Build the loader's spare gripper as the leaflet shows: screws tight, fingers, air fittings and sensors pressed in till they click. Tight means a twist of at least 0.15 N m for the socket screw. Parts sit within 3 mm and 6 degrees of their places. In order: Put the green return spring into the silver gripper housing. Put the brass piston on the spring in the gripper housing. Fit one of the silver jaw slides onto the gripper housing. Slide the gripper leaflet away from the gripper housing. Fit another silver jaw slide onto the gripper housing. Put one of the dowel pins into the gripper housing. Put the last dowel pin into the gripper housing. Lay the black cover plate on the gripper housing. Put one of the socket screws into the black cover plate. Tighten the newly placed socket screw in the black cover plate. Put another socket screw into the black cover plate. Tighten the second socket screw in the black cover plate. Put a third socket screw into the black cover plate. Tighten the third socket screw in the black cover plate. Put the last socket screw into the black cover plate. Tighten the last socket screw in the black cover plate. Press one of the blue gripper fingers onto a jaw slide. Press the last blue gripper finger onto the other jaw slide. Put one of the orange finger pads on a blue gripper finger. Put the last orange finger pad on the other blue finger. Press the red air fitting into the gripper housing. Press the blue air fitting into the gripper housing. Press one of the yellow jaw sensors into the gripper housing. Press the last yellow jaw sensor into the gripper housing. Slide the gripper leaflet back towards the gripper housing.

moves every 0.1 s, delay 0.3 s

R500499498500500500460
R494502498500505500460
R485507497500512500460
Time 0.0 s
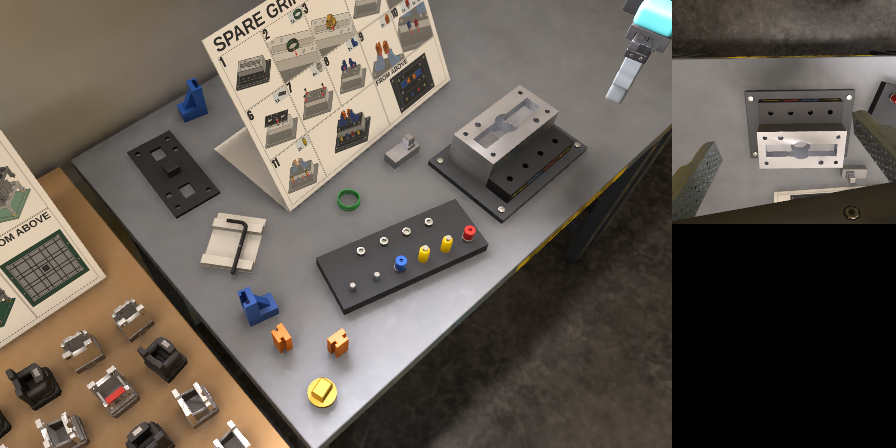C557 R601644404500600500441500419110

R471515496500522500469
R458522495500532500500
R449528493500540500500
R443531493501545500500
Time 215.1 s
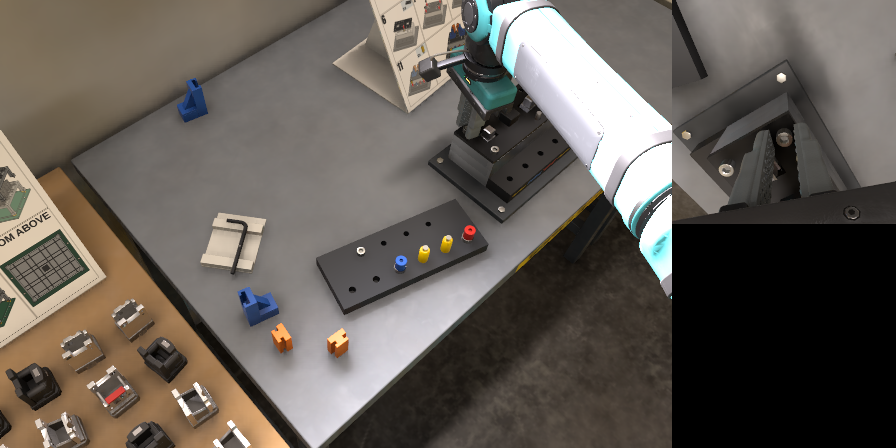C557 R555686416500600500451500587019

R501498498501432501500
R501498498500432500500
R501499498500432500500
R500499499500431500500
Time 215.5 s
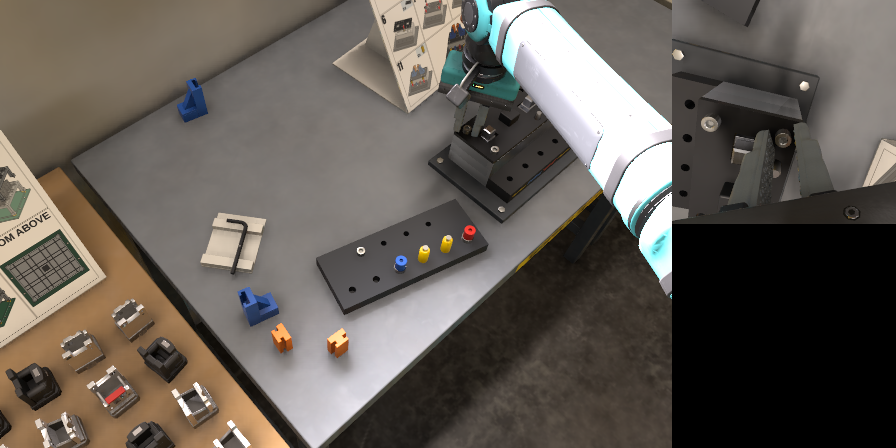C557 R555686416499600500402499517019

R500499499500431501500
R500498499500435501500
R500498499500453501500
hold
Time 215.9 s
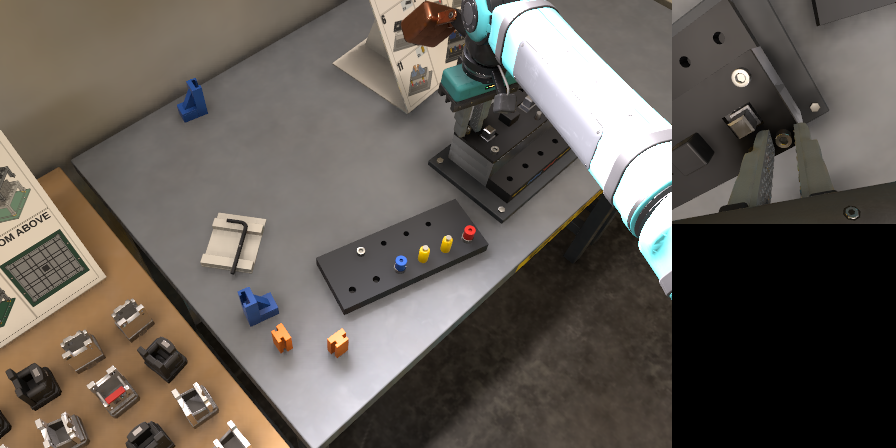C557 R555686416500600499413500451019

hold
hold
hold
R501499498500510500481
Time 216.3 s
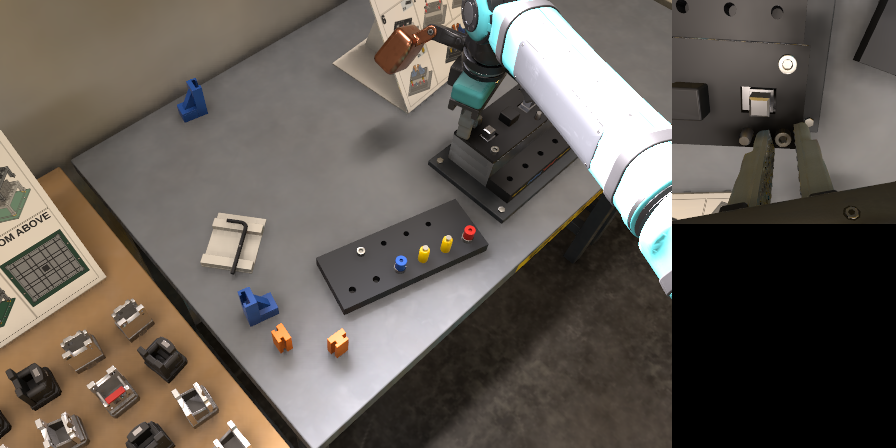C557 R555686416499600499448499415019

R501499498500522500500
R500499498500541500500
R500499498500557499500
R500499498500568499500
R500499498500572500500
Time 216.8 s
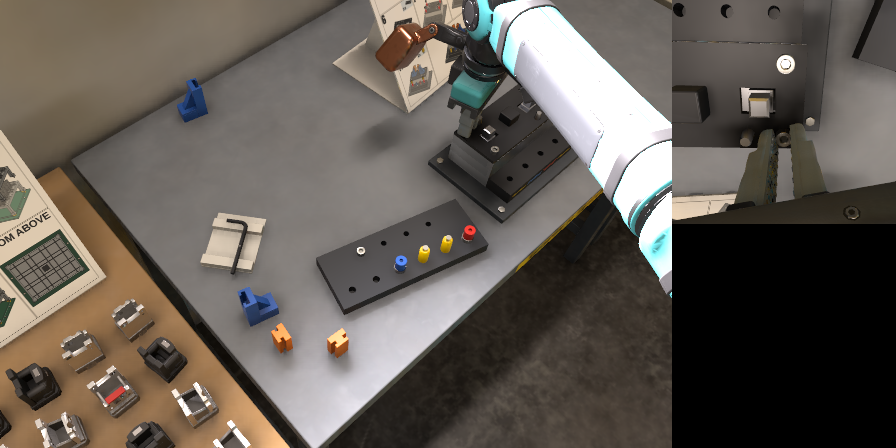C557 R555686416499600499437499422012

R500499498500573500500
R500499498500571500500
R500499498500559500500
R500499498500545500500
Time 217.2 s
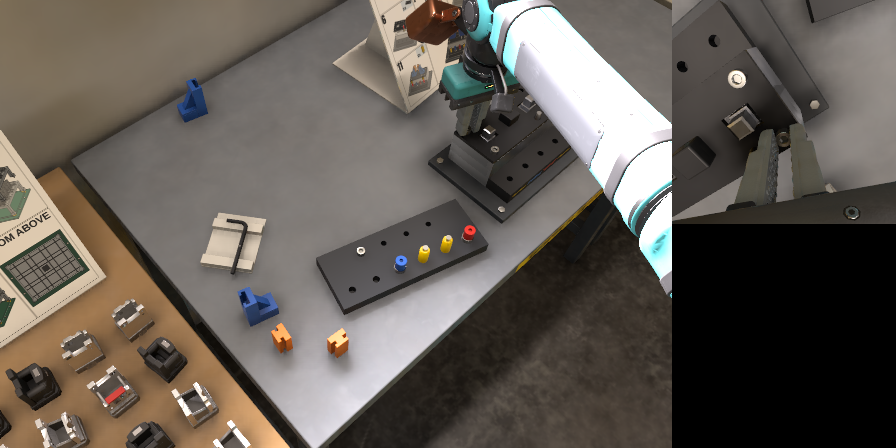C557 R555686416499600500401499485012

R500499498500533500500
R500499498500528500500
R500499498500527500500
R500498498500527500500
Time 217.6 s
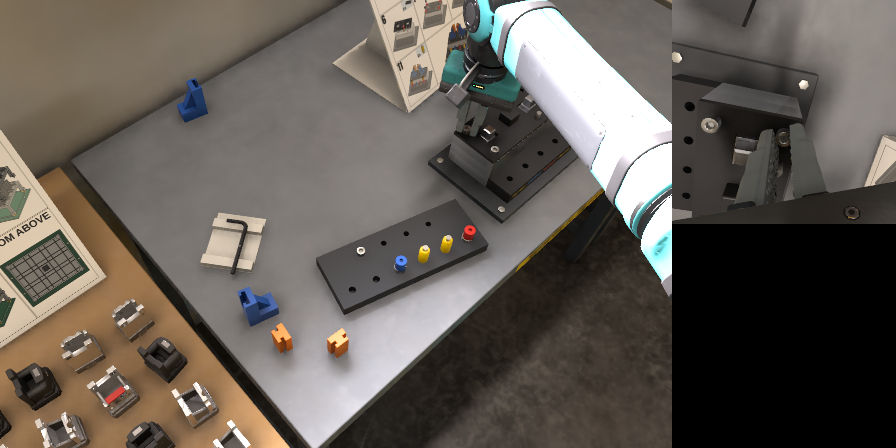C557 R555686416499600501412499548012

R500498498500527500500
R500498498499526500500
R500498499499521500500
R501498499500516500500
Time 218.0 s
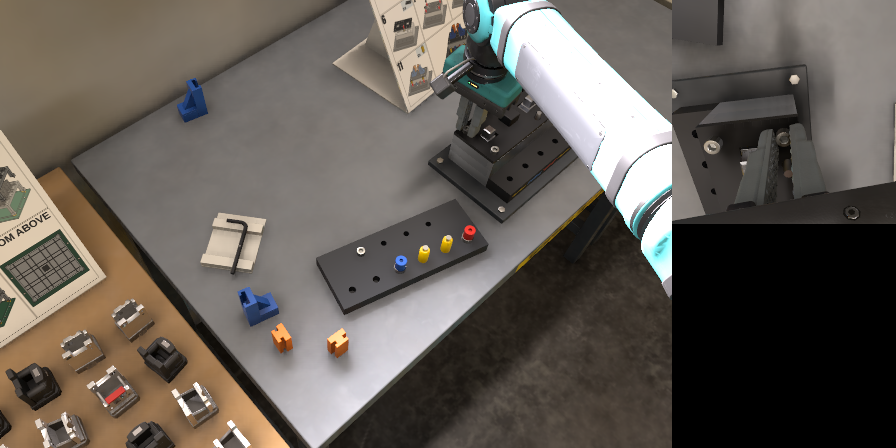C557 R555686416499600501431499572012

R501499499500511500500
R501499499500510500500
R500499499500509500500
R500499499500510499500
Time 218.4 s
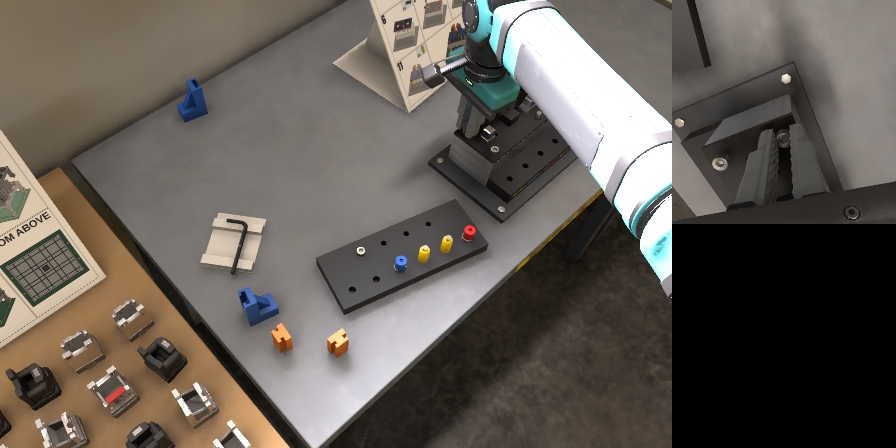C557 R555686416499600501450499586012

R500499498500514499500
R500499498500520500500
R500498498500524500500
R501498499500526500500
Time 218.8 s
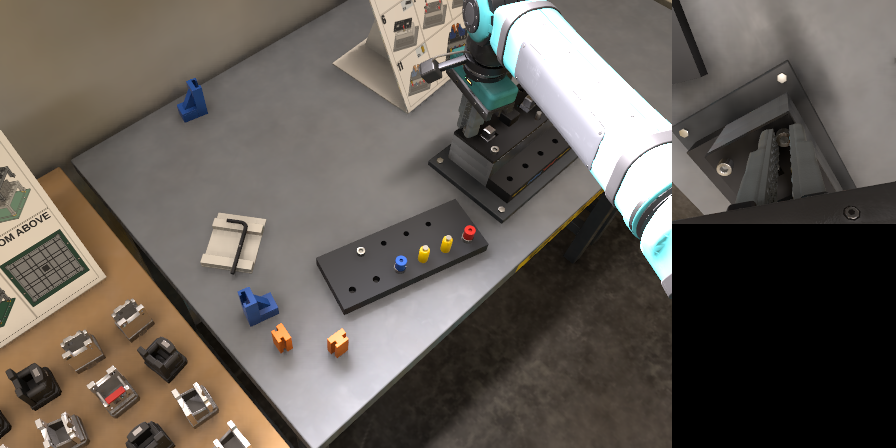C557 R555686416500600501460499592011

R501498499500526500500
R501498499500526500500
R500498499500521500500
R500498498500516500500
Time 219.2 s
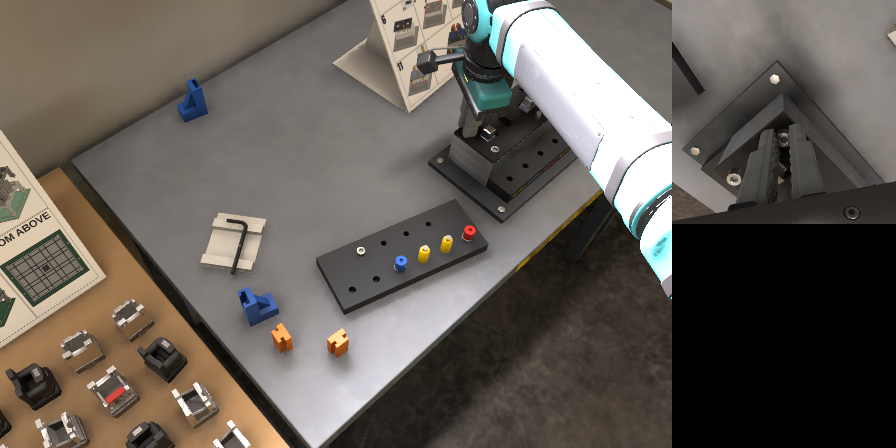C557 R555686416500600501481499598011

R500498499500494500500
hold
hold
hold
